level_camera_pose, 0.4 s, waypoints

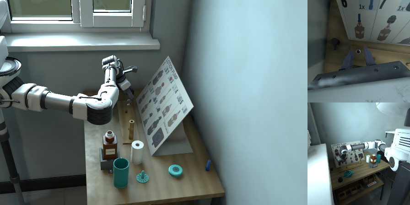R -43 953 1353, 40 89 23, 50 0 -86, 30. Base. Camera 1034, 5 59 81, 100 -8 0
R489738588540589523550500414030 B500500500

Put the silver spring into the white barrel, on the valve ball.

R489748590541588523550499414030
